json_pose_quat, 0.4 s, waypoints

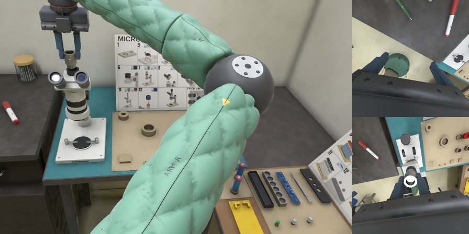R 827 -75 333, 2 1 -100, 24 -97 -1, 31. L 671 239 255, 0 0 -100, 50 -87 0, 110. Camera 117 -381 680, 81 0 -59, 7 -99 10
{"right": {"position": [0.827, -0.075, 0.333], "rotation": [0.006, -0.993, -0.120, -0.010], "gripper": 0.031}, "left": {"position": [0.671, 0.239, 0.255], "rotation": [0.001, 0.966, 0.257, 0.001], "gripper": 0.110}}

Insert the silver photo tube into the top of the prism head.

{"right": {"position": [0.827, -0.078, 0.332], "gripper": 0.021}}
